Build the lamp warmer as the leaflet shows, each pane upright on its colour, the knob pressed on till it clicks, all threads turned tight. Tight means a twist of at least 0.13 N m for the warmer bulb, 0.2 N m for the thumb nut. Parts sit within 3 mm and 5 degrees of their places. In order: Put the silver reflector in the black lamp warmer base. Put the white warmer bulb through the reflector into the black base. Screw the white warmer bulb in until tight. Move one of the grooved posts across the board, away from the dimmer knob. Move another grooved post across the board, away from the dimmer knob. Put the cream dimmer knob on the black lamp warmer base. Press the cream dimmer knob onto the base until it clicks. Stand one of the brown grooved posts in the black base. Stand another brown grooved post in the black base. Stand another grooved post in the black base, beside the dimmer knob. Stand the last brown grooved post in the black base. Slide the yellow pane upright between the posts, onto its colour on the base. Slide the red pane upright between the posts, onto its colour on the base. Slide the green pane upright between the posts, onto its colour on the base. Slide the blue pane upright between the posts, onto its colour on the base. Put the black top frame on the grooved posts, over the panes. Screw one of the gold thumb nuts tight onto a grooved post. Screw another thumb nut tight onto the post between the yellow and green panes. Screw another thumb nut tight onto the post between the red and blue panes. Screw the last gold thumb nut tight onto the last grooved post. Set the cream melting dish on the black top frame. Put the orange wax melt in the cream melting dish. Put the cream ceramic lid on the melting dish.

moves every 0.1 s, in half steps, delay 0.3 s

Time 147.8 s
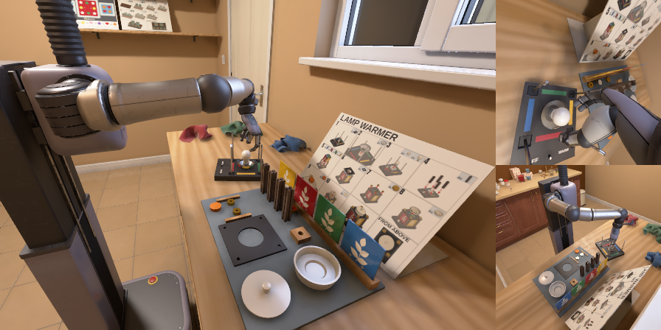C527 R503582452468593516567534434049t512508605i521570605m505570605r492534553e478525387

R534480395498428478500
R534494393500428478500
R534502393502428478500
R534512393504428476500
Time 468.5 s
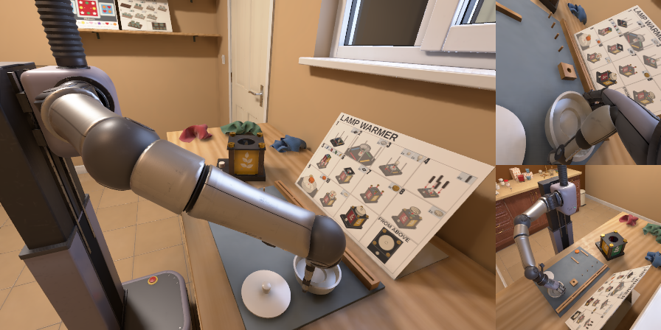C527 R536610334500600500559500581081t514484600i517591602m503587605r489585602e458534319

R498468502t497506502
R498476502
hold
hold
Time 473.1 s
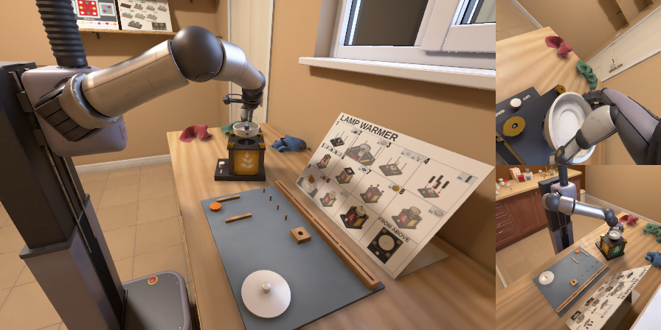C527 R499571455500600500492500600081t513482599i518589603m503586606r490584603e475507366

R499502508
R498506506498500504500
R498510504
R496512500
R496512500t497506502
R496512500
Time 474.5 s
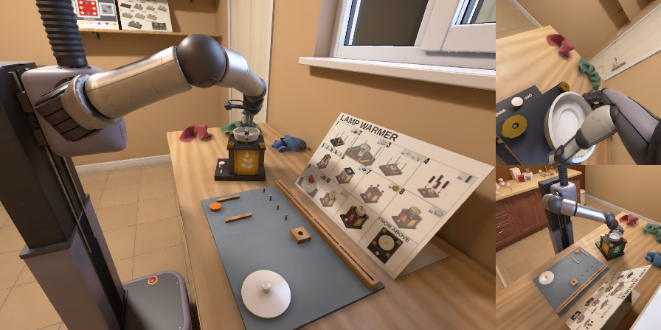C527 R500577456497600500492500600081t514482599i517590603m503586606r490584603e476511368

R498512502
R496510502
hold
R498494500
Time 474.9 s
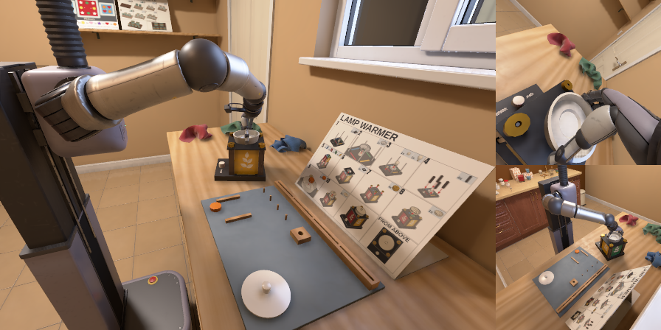C527 R500579455497600500492500600081t512482599i518591603m503586606r490584603e477512368

hold
hold
hold
Rt499507502i498492502
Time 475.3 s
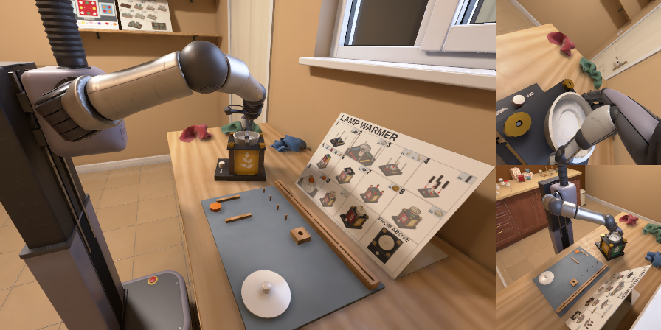C527 R500580455497600500492500600081t512482599i518591603m503586606r490584603e477512368

hold
R496496502
R496490502
R496488502
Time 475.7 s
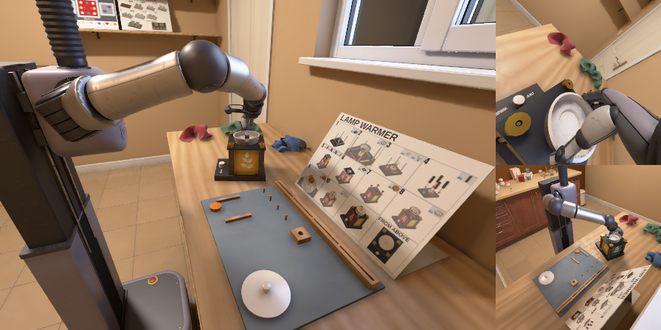C527 R500579455497600500492500600081t513482599i518590603m503586606r490584603e477512368

hold
hold
R498496500
hold
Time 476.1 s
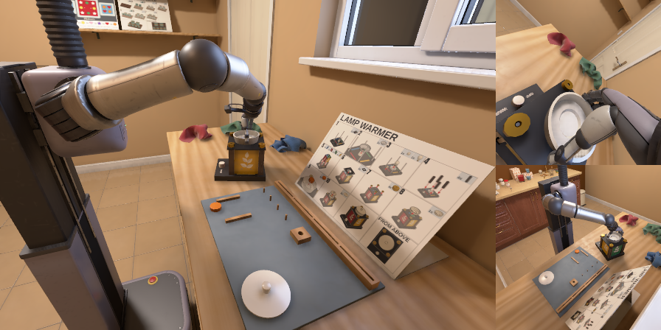C527 R500578456497600500492500600081t513482599i518590603m503586606r490584603e477512368

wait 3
R498498500500500502500
R498498500500500506500
R498500500
R498506500500500506500
R498510502
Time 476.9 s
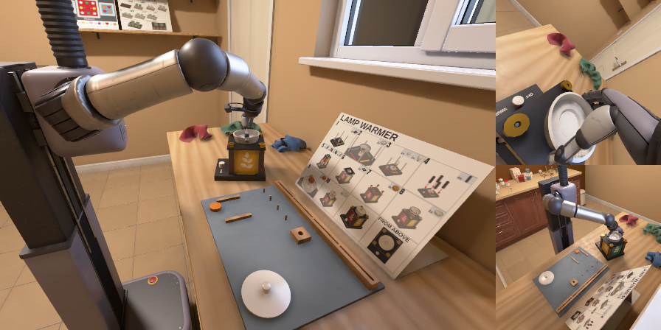C527 R500578455497600500492500600081t513482599i518590603m503586606r490584603e477512368

R498510502
hold
hold
hold
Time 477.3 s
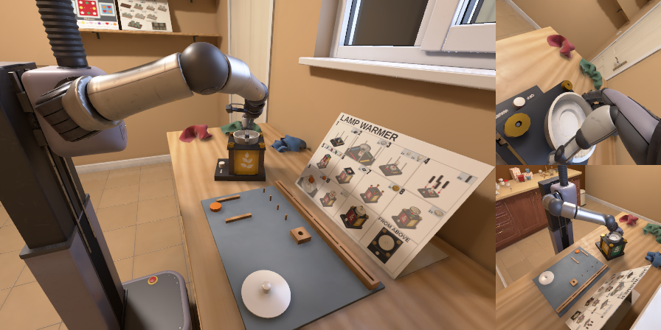C527 R500579455494600500492500600081t513482599i518590603m503586606r490584603e477514368

Rt499505502i499495502m501496501r501497501
Rt500501500i500499500m500499500r500499500
Rt500499500i500501500m500501500r500501500
R496494500t497498499i500502499m500502500r500502500
R496480500t500497498i500503498m500504499r500504500
R498462500t500496497i500504497m500507497r500507498
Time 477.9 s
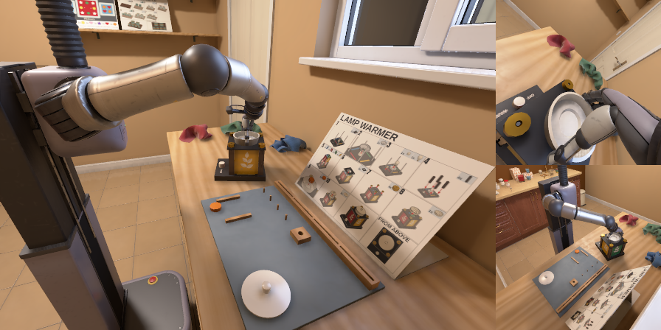C527 R500580456494600500492499600081t514481599i518592602m503587606r489584603e477514368

R495438492500496498500t499495496i500507495m500511493r500514493
R490422477500490498500t500499499m500510494
R477438437500476498500r500509495
R467468400500462498500t500502501m500503498
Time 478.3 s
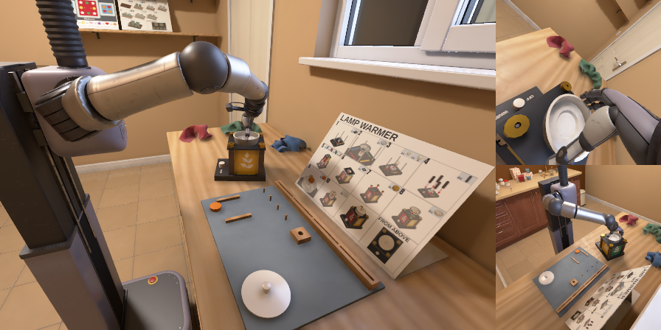C527 R500575455494600500492499600081t513476596i518597599m503595603r489593600e477512368

R457504373500454498500
R452528361500450496500
R448544361500450496500e476542385
R444554364500450496500
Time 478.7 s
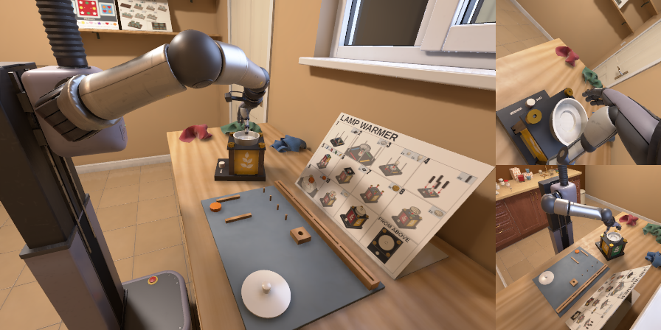C527 R496568442496600499475500597081t512477596i518601597m503601598r489602595e474510356

R444562366500450498500
R444570368500452498500
R445578372500454500500
R445584378502458500500
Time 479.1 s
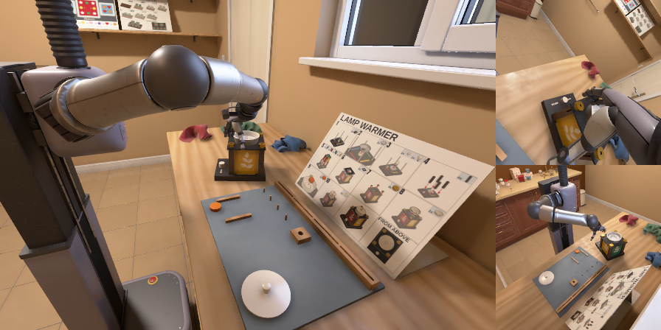C527 R488576420498600499450500587081t512477596i518601597m503601598r489602595e470517338

R450588393500464500500
R458586415500470500500
R470574442500480498500
R482560467500488500500
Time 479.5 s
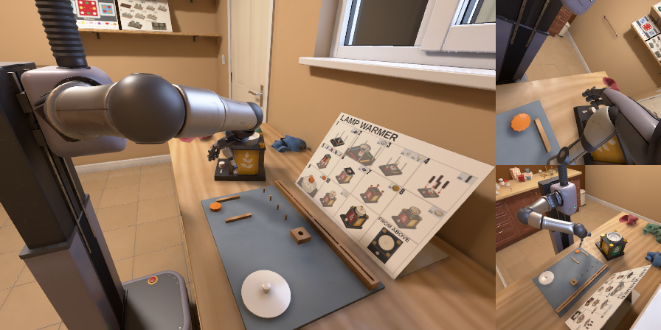C527 R480589400499600500431500573081t512477596i518601597m503601598r489602595e463524325

R491538485
R496520494
hold
hold
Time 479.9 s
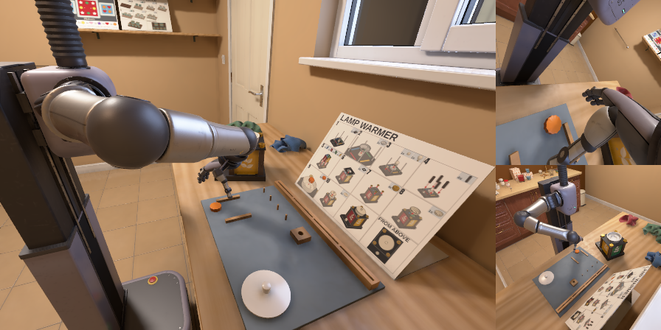C527 R476600393500600500425500566081t512477596i518601597m503601598r489602595e460528321

hold
hold
hold
R500500504
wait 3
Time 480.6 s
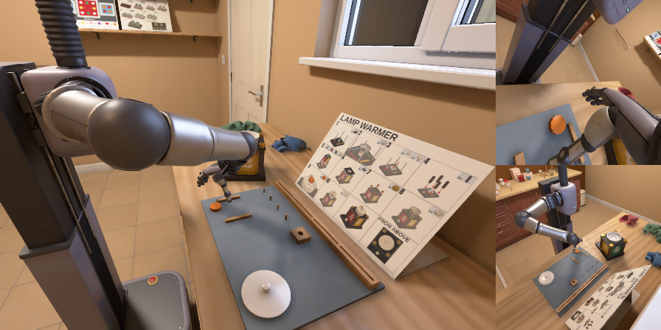C527 R476601392499600500425500566081t512477596i518601597m503601598r489602595e460529321

hold
Ri500500501
Rt500503502i501497503m501498501r500492502
Rt501506505i501493506m501495504r500467503
Rt500510506i502489506m502491506r501438482
Rt502509505m501490506r502444461
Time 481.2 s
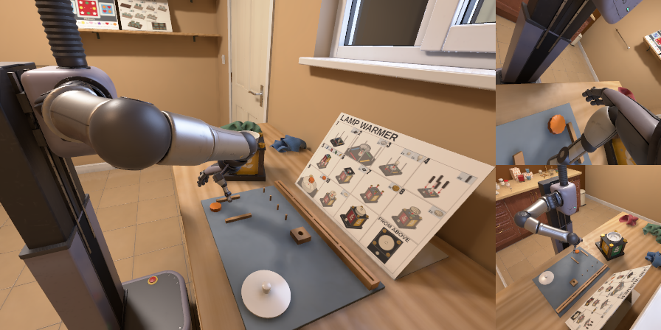C527 R476601392499600500425500566081t512478597i518600598m503601598r489600596e461529322

Rt500506502r500470463
Rt500503501i500498501r501493477
hold
Rr501500496
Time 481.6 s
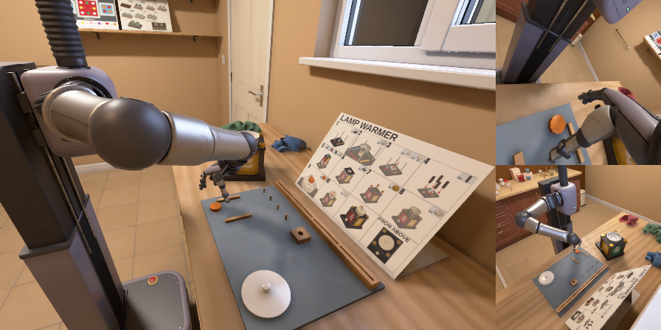C527 R476601392499600500425500566081t514488603i520590604m505591605r491534564e461529322

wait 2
R500502502t500514502i500489501m500492500
R500506502500498498500t500517502i500485501m500488500
R500510502t500515501i500487501m500489500
R500510500t500509500i500496500m500489500
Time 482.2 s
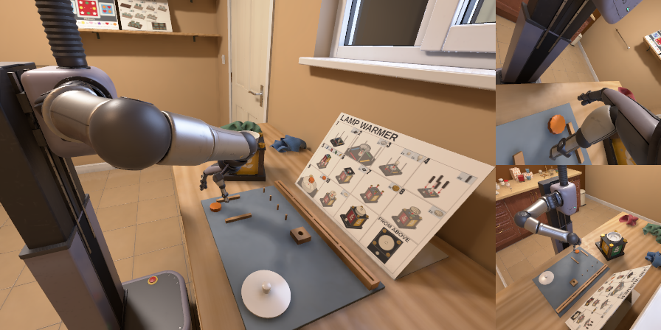C527 R476601392499600500425500566081t513490603i520588604m505589606r492534556e461529322

R500510500t500503500i500496500m500495500
R498510502t500502500m500495500
R498510502i500501500m501500500
R498514502t500506499i500501500m500498499r500500499
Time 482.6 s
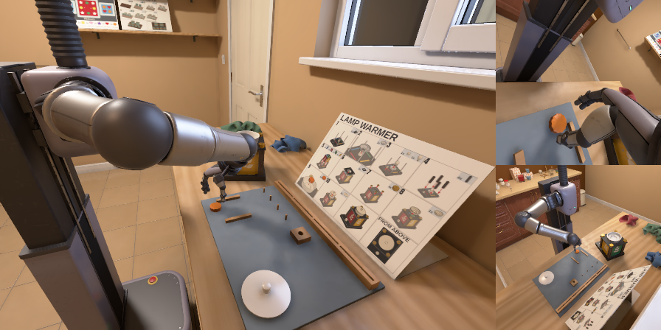C527 R476602392500600500424500565054t513507605i520574606m505574606r492534556e461529322

R500528502t500501500i500498500m500498500r499500500
R500542502t500504500i500496500m500496500r500500499
R500544502t500498500i500498500m500499500r500500501
R500538502
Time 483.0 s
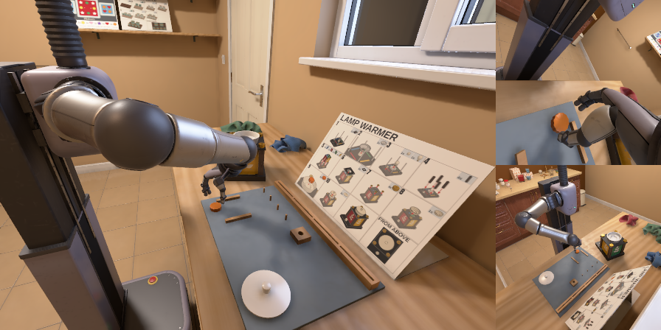C527 R476604392500600500424500565049t513511604i520573606m505572605r492534555e462529323

hold
R498512500
hold
Rr500500499
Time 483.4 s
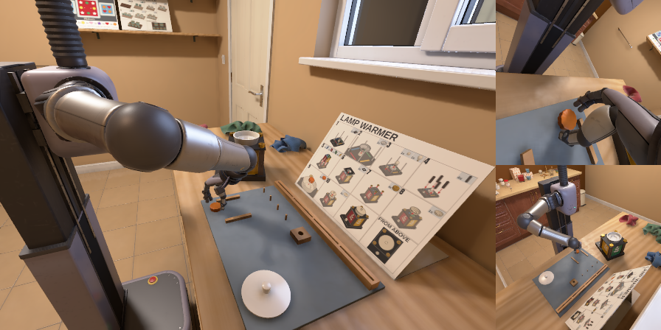C527 R476611393500600500424500565048t513509605i520570606m505570605r492534556e464531325

hold
R498498502
Rt500505500i500496500m500495500
hold
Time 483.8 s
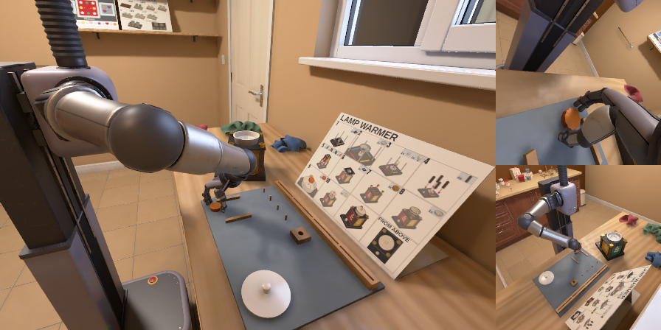C527 R476612392500600500424500565049t513509604i520570606m505570605r492534555e464531325

Rt500505500i500496500m500495500
Rt500504500i500495500m500495500
Rt500504500i500495500m500495500
Rt500504500i500494500m500495500
Rt500504500i500494500m500495500
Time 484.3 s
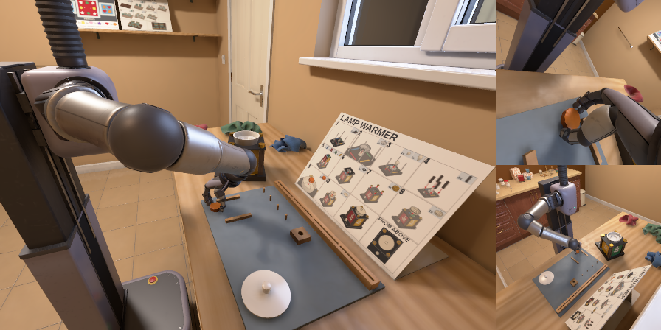C527 R476612392500600500424500565038t513514605i520565606m505564605r492534555e464531325

Rt499499500i500494500m501500500
Rt500504499i500498499m500499499
Rt500509499i500497499m500497499r500500499
Rt501512498i499497499m500495499r500500497
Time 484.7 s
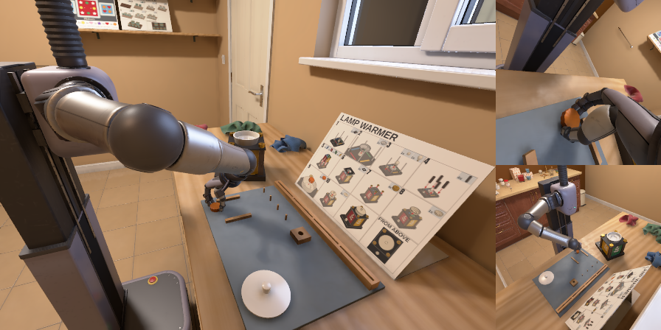C527 R476612393500600500424500565032t513515605i520560606m505560606r492534555e464531325

Rt501509498m500497499
R498490502t501509498i499495499m500495499r500500498
R498472502r500500498e489500487
R503446510r500500498
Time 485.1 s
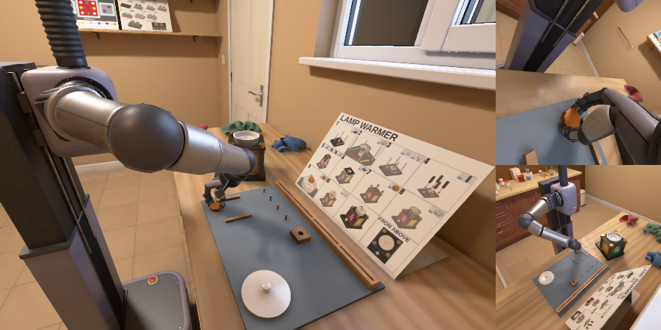C527 R476612392500600500424500565030t513517604i520560606m505560605r492534553e464531325

R508422522500502500500r500500498
R517404543t501510499r500500498
R529392568r500501498
R539392591498502500500t501510498i499494499r500501498
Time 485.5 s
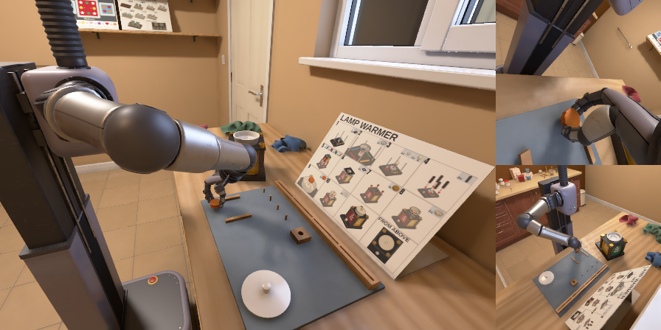C527 R477606393500600500424500565030t513517604i520560605m505560605r492534550e463530323

R546396607500504500500m500495498
R549404619500504500500t501511498r500501499
R549412625500506500500r500501499
R548418629t501512498
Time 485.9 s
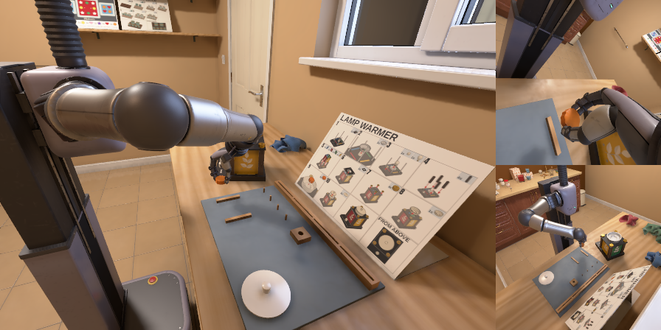C527 R482589406500600500425501566030t513517604i520560606m505560605r492535548e468523331

R548426633500506500500m500494499r500501499
R548432637
R548440641502506500500e524494637
R544456635e514506633
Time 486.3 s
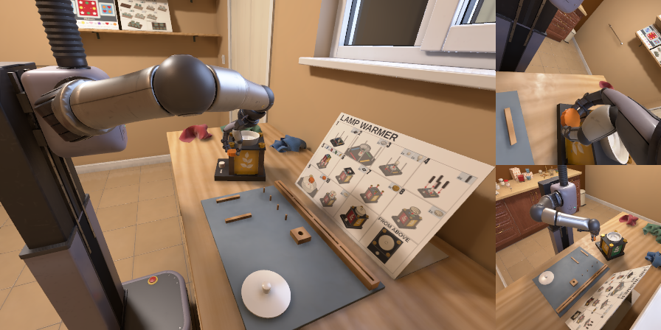C527 R491575426500600499427501568030t513517604i520560606m505560605r492536547e475516349

R537478622502506498500
R527500594
R516516561
R508522531
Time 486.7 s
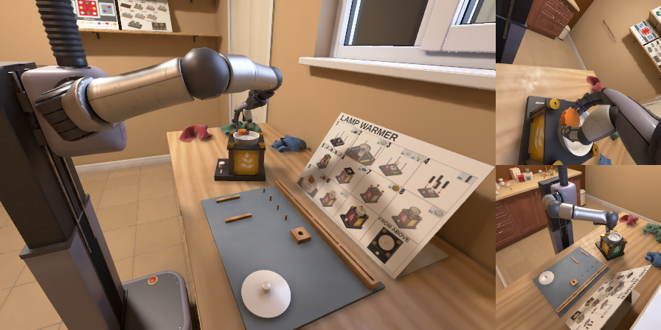C527 R498567447499600499429500570030t513517604i520560606m505559606r492536547e478516371

R501516512
hold
hold
hold
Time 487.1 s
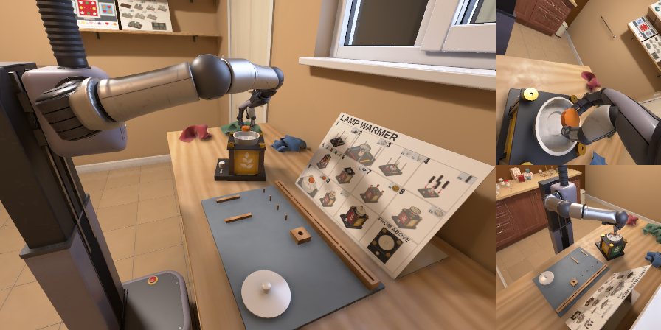C527 R501570455500600500430500571030t513517604i520560606m505559606r492536547e478519380

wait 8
R496500500500500502500
R496502498
R496508500
R498510500
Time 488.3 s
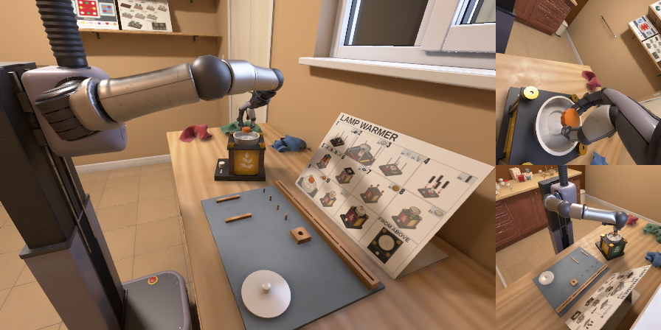C527 R501570455500600500430500571030t513517604i520560606m505559606r492536547e478519380

R498514500
R498514500
R496514500
R496514500
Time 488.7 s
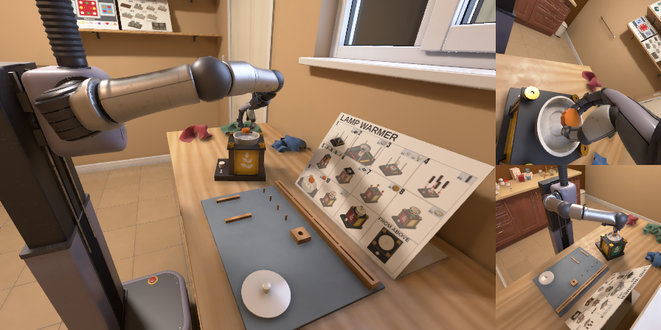C527 R501572455499600500430499571030t513517604i520560606m505559606r492536547e478520380

R498514500
R498514500
R498514500
R498514502
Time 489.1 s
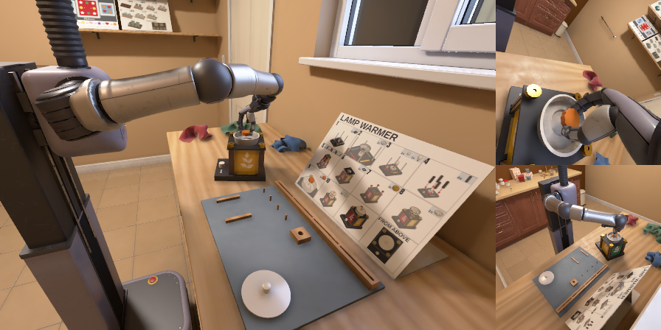C527 R500574455499600500430499571030t513517604i520560606m505559606r492536547e478521380

R498514502
R498514502
R496514500
R496514500
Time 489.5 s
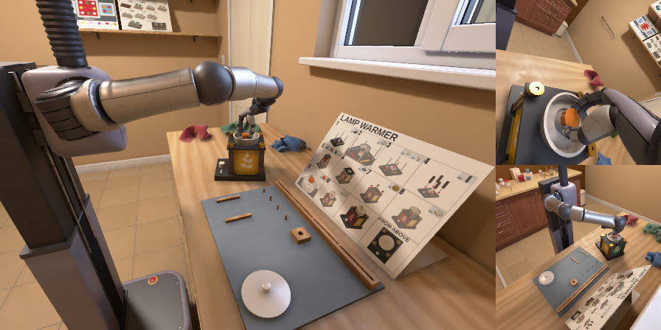C527 R501577455499600500430499571030t513517604i520560606m505559606r492536547e479522380

R496512500
R498508500
R498498500
hold
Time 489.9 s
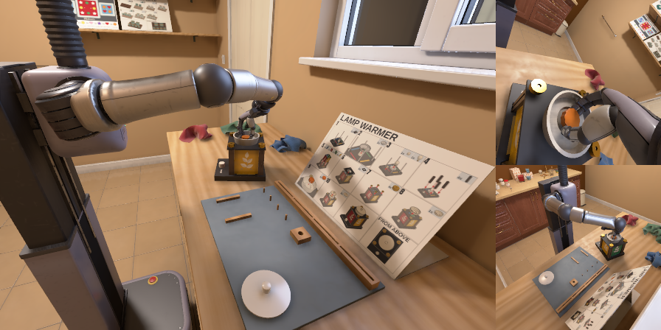C527 R500579455499600500430499571030t513517604i520560606m505559606r492536547e479523380

hold
hold
hold
hold
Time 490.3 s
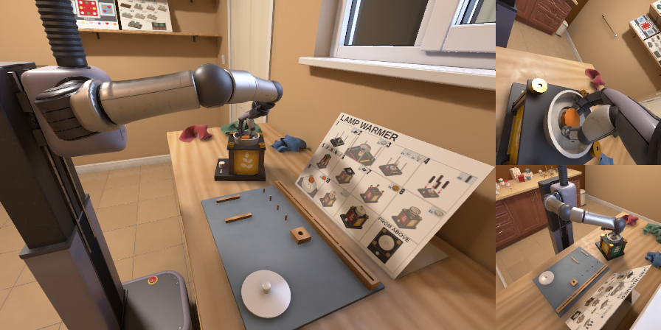C527 R500579455499600500430500571030t513517604i520560606m505559606r492536547e479523380

Rt501508498i500496499m500495498
R498496502t500502500i500499500m500499500
Rt500499500i500501500m500501500
R498492500t500498500i500503500m500503500
R498480500t500497500i500504500m500504500
R498464496t500496500i500505500m500505500
R505446482t500496500i500505500m500506500r500499504
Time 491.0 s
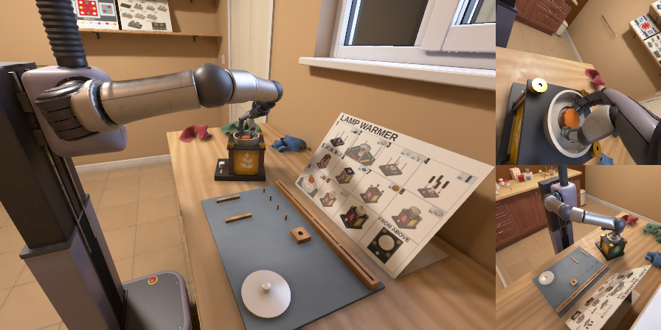C527 R501579455499600500430499571033t513515605i520561606m505561606r492536547e479523380

R513438459
R530452422t500499500r500499504
R542478385r500499504
R546504358r500499504
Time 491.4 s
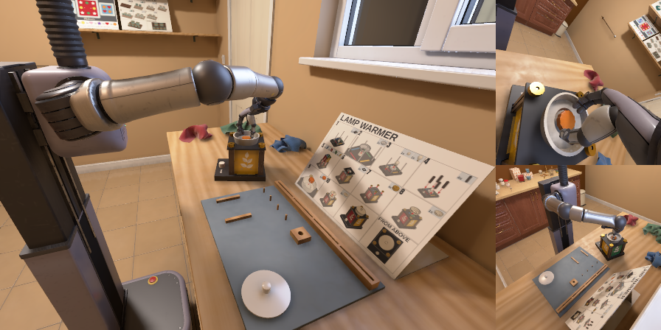C527 R501573454500600500430500571043t513511605i520566606m505567606r492536549e478519378

R545518348m500499500r500499504
R539526345e490518394
R535532345
R529536345
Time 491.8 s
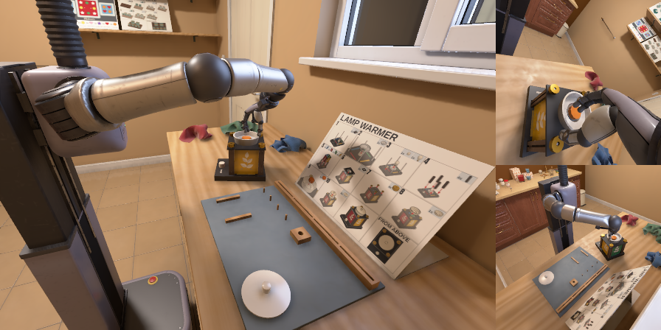C527 R508570436500600500430499571044t513511605i520567606m505568606r492534554e478518364

R523536344
R517536344
R513538343
R507540343
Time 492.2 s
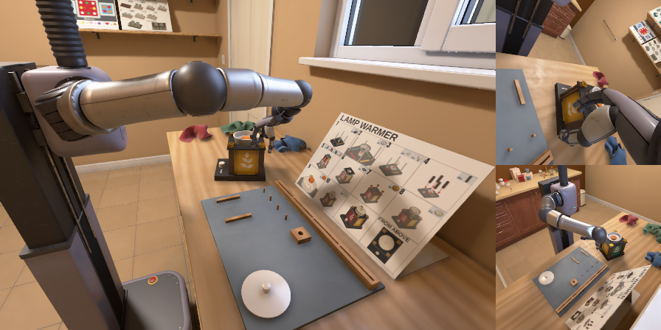C527 R514575411500600501430499571044t513511605i520567606m505567606r492534556e476522348

R503540343
R497540344
R491540344500502500500e459530433
R486542343
